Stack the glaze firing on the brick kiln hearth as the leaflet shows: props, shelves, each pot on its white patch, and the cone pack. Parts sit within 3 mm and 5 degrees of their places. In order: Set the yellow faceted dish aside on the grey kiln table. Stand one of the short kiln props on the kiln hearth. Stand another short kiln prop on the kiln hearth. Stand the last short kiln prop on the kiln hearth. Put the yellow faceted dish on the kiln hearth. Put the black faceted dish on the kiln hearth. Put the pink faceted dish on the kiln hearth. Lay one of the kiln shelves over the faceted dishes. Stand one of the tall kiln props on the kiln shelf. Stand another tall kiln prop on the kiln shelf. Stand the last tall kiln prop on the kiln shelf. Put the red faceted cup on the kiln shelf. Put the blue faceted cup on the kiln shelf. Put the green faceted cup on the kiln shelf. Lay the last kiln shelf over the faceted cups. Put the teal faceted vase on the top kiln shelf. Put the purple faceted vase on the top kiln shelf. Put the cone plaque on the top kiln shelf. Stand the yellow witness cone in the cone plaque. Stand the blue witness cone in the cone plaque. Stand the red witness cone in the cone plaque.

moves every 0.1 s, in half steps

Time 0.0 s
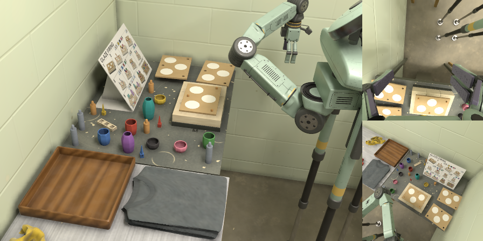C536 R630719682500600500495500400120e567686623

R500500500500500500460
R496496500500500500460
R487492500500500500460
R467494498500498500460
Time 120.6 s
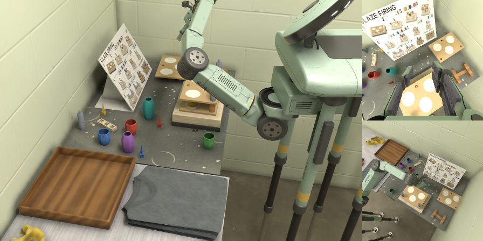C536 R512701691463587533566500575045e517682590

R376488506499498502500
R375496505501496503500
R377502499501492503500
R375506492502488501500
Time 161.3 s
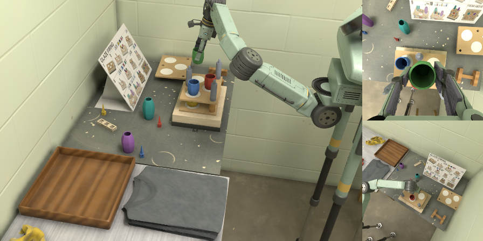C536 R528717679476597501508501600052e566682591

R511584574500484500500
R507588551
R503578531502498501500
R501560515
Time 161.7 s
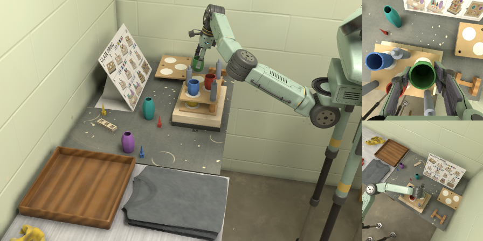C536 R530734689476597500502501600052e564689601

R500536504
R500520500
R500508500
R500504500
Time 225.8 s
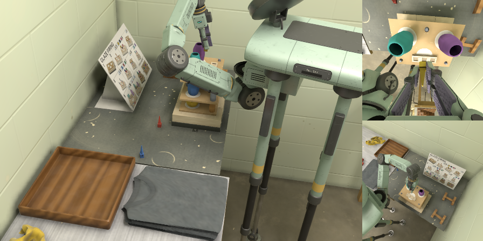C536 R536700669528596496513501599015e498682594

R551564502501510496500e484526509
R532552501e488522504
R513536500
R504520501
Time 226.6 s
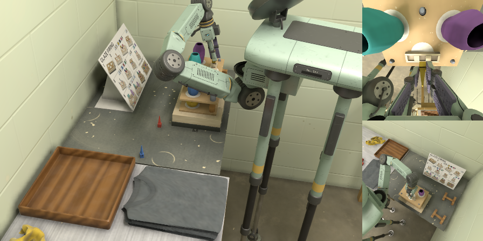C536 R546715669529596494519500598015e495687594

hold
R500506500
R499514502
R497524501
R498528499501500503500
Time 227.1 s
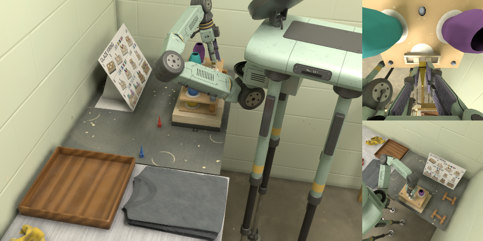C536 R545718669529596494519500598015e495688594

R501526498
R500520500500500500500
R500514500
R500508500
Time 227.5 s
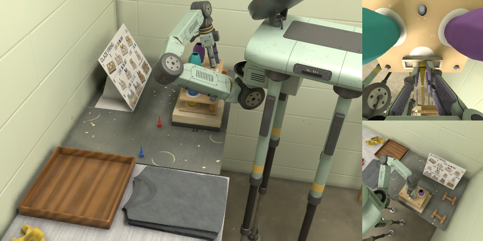C536 R545722669529596494519500598015e494690593

R500504500
hold
hold
R500500500500500500511
hold
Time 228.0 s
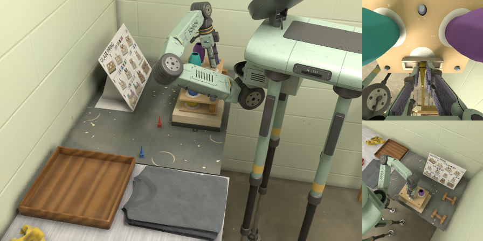C536 R545723669528596495519500598015e494690593

hold
hold
hold
hold
R500492500
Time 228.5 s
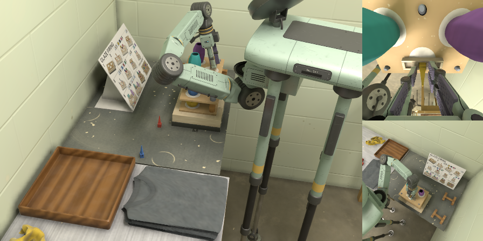C536 R545723669528596495519500598026e494690593

R500482500
R500460500
R500436500
R496416500
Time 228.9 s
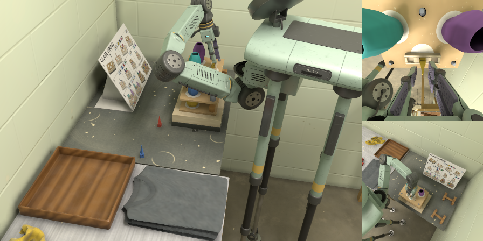C536 R545714669528596495519500598026e496686594

R487404500e515464516
R472412500e511474517
R456434505
R431468513
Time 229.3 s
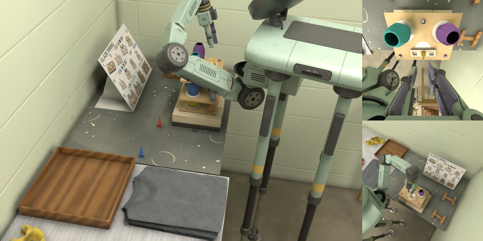C536 R540696670529596495519499598026e498680597

R405498520
R388520525500502500500e488518508
R381534527499504502500e494508504
R381542529501512503500e502496507
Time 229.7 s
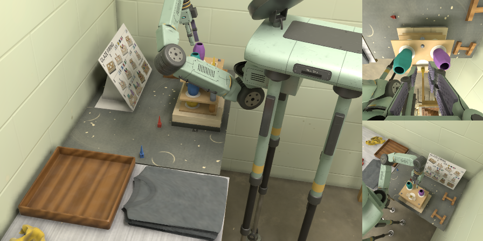C536 R518699675529596494521500598026e496683599

R385546528502524505500e505486515
R389546523502536507500e507484522
R395544514502546507500e506484525
R402542505504552508500e503490520
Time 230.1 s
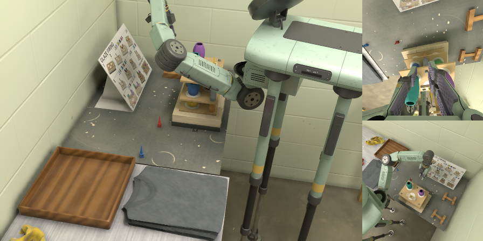C536 R494708679525596488544500590026e497681604

R408540494505558508500e500496513
R415538477505562508500e498506495
R422538456506564507500e494516475
R438532437507564505500
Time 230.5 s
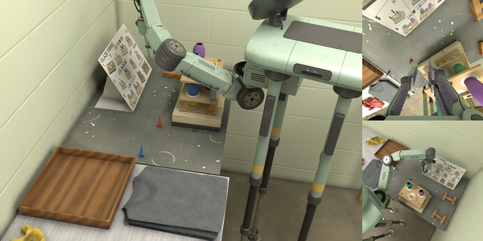C536 R478715676516597483574500567026e497682603

R458526418507564505500
R476520408507564505500
R488520406507564505500e521514401
R491524403506564502500e531510398
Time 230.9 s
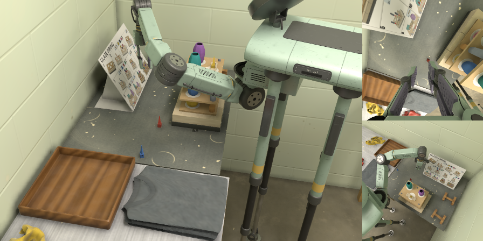C536 R470720658505599484597500526026e498687584

R493528408506562500500e533518404
R493532408507564498500e544516403
R495536409505564498500e547522407
R497538409505564498500e554520411
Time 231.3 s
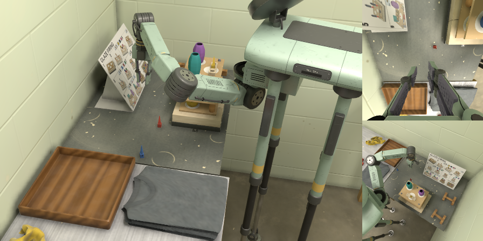C536 R469728636497599489596500474026e507691563

R496538411505562498500e556526418
R499542410506564496500e561526422
R500542413506564496500e560530430
R500544413504564495500e563522438
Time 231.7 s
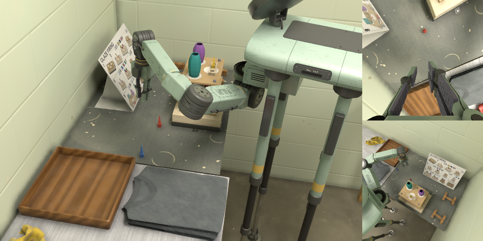C536 R468737617495600496574501433026e520697546

R500546413502562494500e558528447
R500548408502560494500e560522452
R499552404502554494500e559528456
R500556406502546494500e551540461
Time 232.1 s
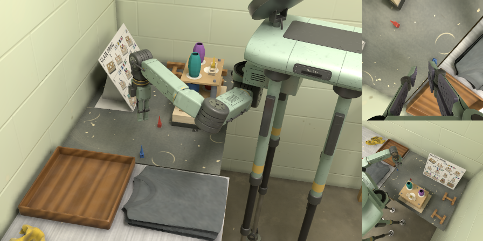C536 R468747597498600499539500408026e534703535

R500556419501532496500
R500558442499520497500
R500562472498510499500
R500554496
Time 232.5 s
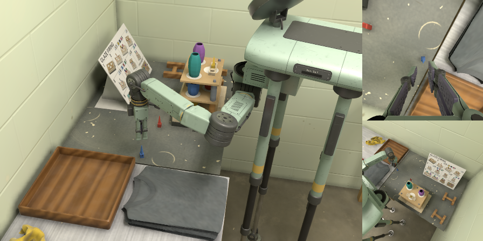C536 R468760584500600500522500403026e540712530

R499536502500502500500
R501520503
R500506500
R500502500
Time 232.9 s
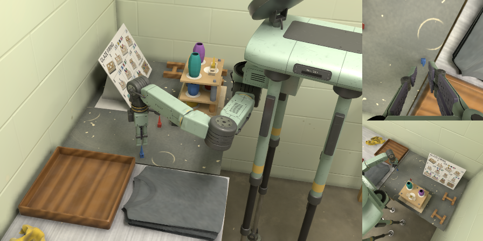C536 R468765584500600500521500402026e540715530

hold
hold
hold
R500512500500500500504
R503526499
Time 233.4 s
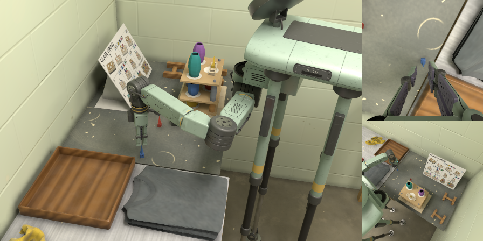C536 R468766584500600500521500402026e540715530

R503548499
R503562499499498502500
R503562499
R502548501
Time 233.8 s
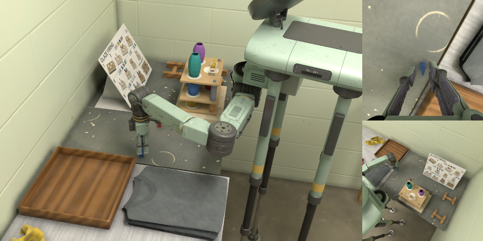C536 R469778584500600500522500402030e541721529

R500532500
R500518500
R500508500
hold
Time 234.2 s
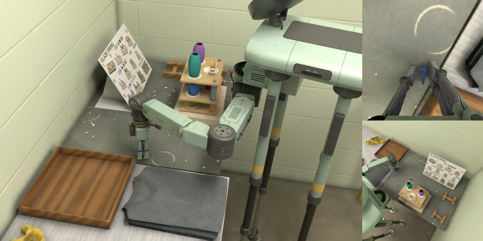C536 R469783584499600500522500402030e541723529

hold
hold
R500500500500500500481
hold
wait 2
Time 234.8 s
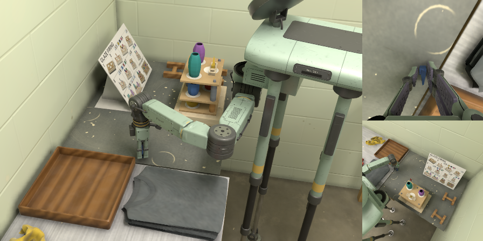C536 R469783584499600500522500402017e541723529

hold
hold
R500494500
R500482500500500500494
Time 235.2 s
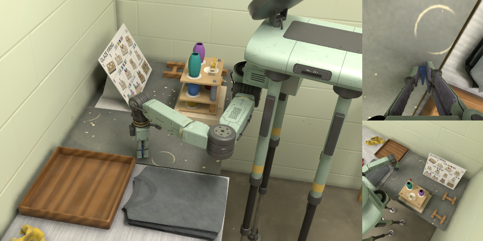C536 R469782584499600500522500402015e541723529

R500466504
R501450513
R504442536
R510444565
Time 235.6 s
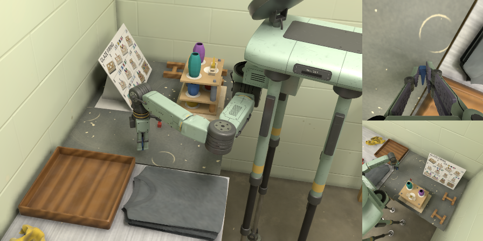C536 R469773588499600500522500403015e539718530

R513448592
R514446605
R514446612
R515446614
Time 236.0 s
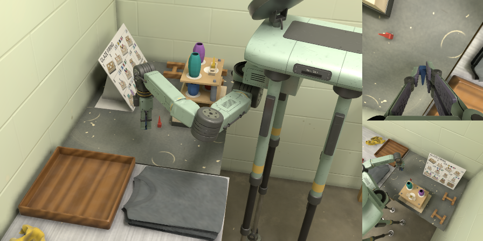C536 R472761609499600500522500402015e527709538

R514448612500494500500
R515448610500484500500
R515446610503474499500
R517444611503464499500
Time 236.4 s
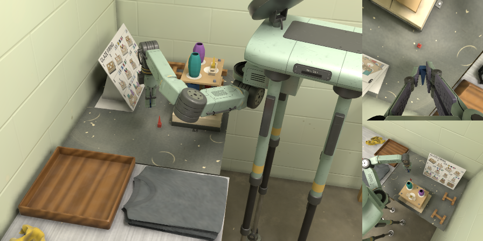C536 R476749634500600499533499406015e513699552

R518442607502456501500
R519440609502452501500
R521436606500450500500e459464589
R526432603500450500500e464470593
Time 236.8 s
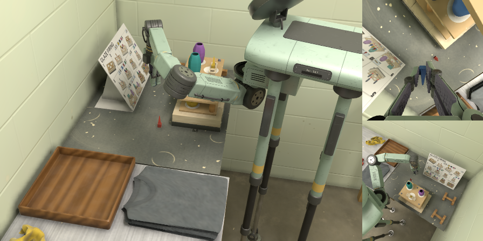C536 R480736657500600499562500422015e504688571

R538430593502450501500e471476583
R559426577502450501500e482478572
R577424556500450500500e493474555
R590428533500452500500e505468538
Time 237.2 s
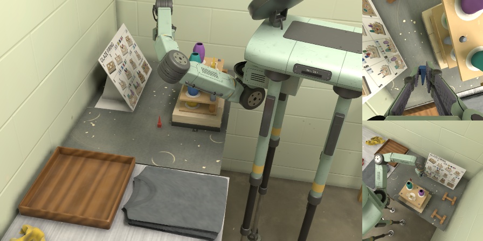C536 R491721673500600499586500449015e500682587

R601430516500454500500e512468526
R607436503500458500500e506480524
R612440497499468497500e509476521
R611446494499482497500e506480525
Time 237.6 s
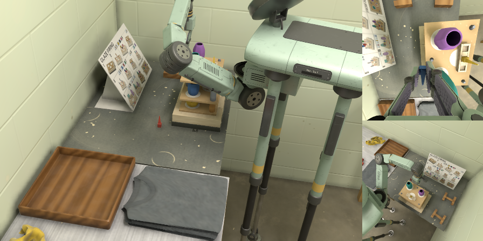C536 R514706676499600500597501477015e502676592

R613458495499490497500e507480528
R608478497e500488536
R599506504e493498542
R579538510e480518548
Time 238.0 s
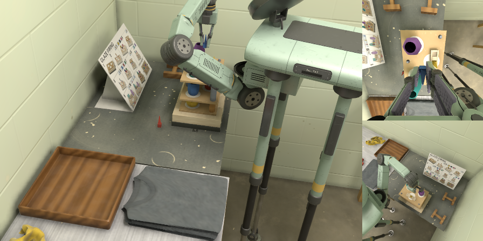C536 R537701675499600499598501481015e502673599

R557558513e475530546
R539562510e478528530
R523550506
R509534503
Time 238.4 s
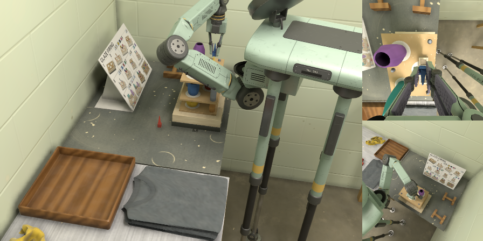C536 R547713678500600499598500481015e498678606

R502520501
hold
R500502500
hold
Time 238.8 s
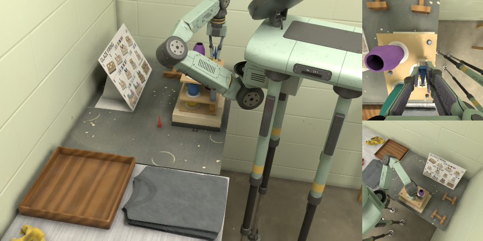C536 R547716678500600499598500481015e498679606

hold
R500508500501496503500
R500516500501494503500
R500524500500492500500
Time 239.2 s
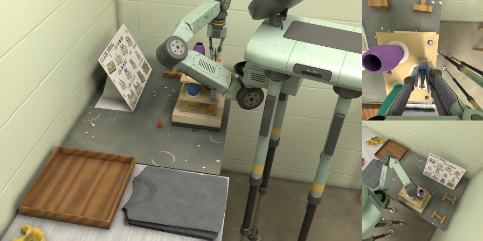C536 R547717678499600500599501483015e498679606

R500528500e487522506
R500526500500496500500e481532517
R500522500e484530515
R500514500e491516507
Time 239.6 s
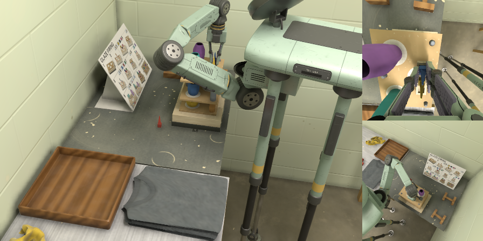C536 R547723678499600499599501487015e495684608

R500508500
hold
hold
hold
R500500500500500500510
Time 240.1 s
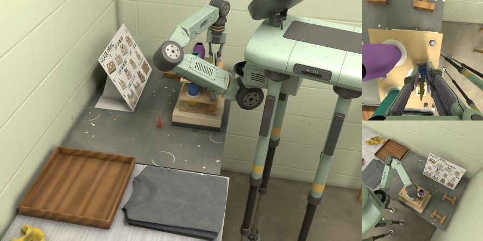C536 R547724678499600499599501487015e495685608

hold
hold
hold
hold
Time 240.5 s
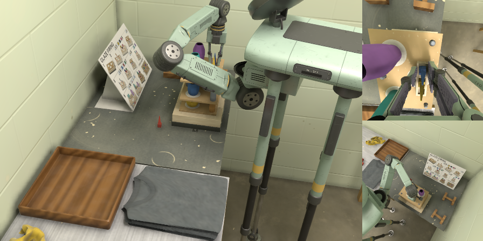C536 R547724678499600499599501487025e495685608

hold
R500494500
R500482500
R500462500
R500438500
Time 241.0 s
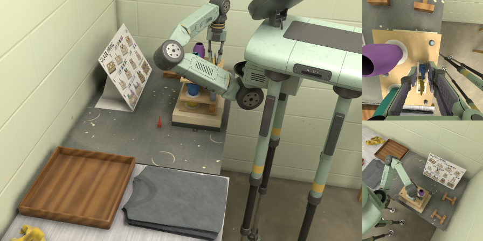C536 R547720678499600500599501487025e495683608

R490426498500498500500
R473428499500492500500
R446440497500480500500
R412450495500466500500
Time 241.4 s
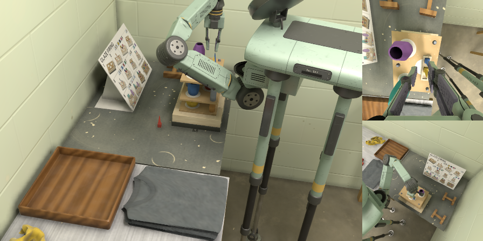C536 R541705677500600500600500494025e498678606

R391468494499454502500
R383492493499444502500
R383516493500436500500
R388538493500434500500
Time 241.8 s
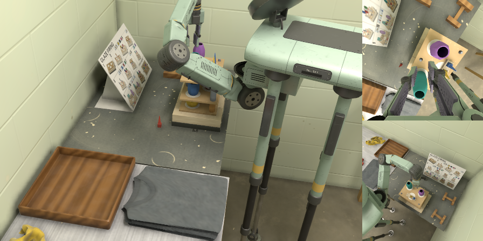C536 R517702676500600500595500532025e500679596

R397558485499436502500
R412576472501436503500
R429588455501434503500e504534431
R449592441501436503500
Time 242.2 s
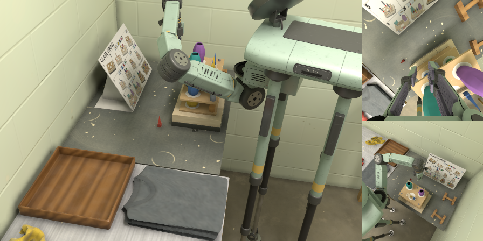C536 R498717670500600500569500573025e500684584

R465596434499438502500
R474598426500436500500
R478596426502444501500
R479594424500458500500
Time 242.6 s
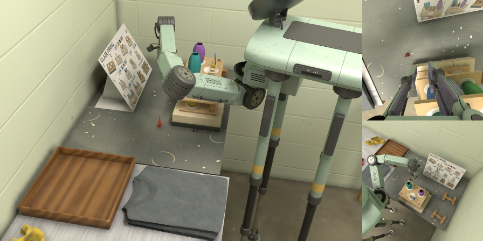C536 R492738655500600500530500595025e506691566

R480594427500474500500
R479592430
R480580446
R482568461
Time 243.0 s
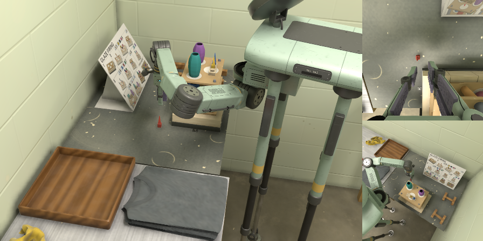C536 R487757641500600501518499598025e511701553

R489550479
R495534492
R499518497
R500508500
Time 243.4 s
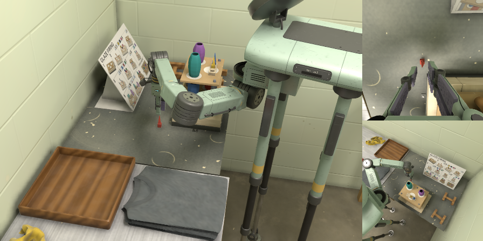C536 R486765638500600500519500598025e512705551

R500502500500498500500
hold
hold
R502512501500498500513
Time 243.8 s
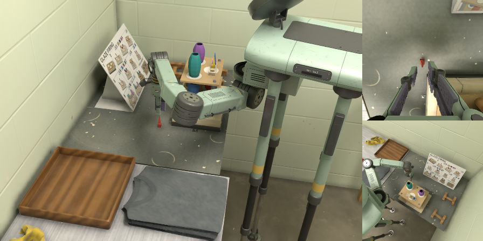C536 R486765638500600500518500598025e512705551

R502528501
R501548498500496500500e494528498
R501560498500496500500
R501560498
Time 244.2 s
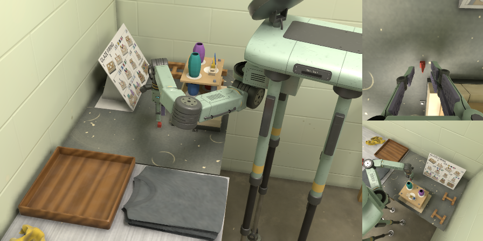C536 R486775637500600500516500599038e511710551

R500548500499498502500
R500532500
R500520500
R500510500
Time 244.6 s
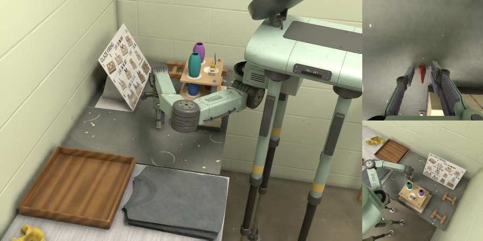C536 R486783637500600500515500599038e510713551

hold
hold
hold
R500498500500500500473
hold
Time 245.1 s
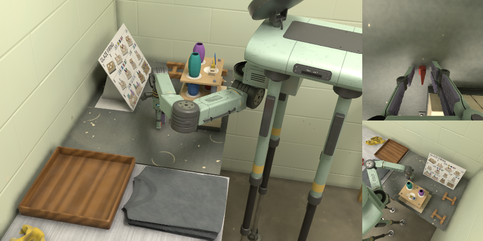C536 R486783638500600500515500599037e510713551

hold
hold
hold
hold
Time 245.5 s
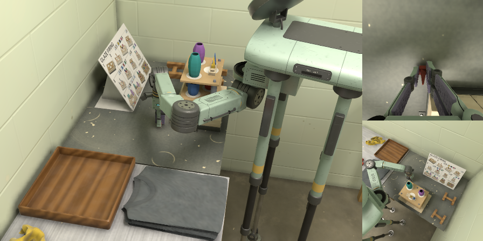C536 R486783637500600500515500599015e510713551

hold
hold
R500494500500500500494
R500484500
R500462500
